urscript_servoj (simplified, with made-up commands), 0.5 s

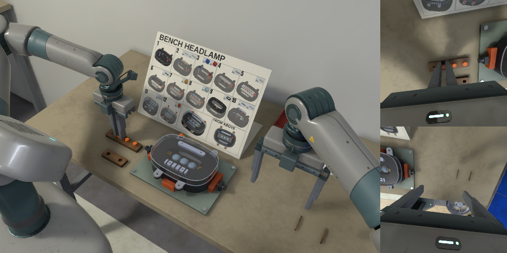R joints 113 53 -86 114 -68 104 -121, 502 -280 167, 0 0 -100, 10 -99 0, 128. L joints 121 54 -117 129 102 -78 75, 466 274 28, 0 0 -100, 11 -99 0, 12. Torso joints 559. Camera -15 -396 840, 57 44 -70, 63 -78 2
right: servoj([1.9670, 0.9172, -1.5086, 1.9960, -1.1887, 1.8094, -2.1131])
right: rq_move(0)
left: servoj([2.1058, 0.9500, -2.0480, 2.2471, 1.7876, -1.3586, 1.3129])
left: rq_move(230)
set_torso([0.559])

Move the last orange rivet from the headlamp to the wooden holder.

right: servoj([1.9677, 0.9172, -1.5083, 1.9956, -1.1879, 1.8101, -2.1131])
left: servoj([2.1439, 0.9427, -2.0476, 2.2359, 1.8278, -1.3723, 1.3003])
left: rq_move(208)
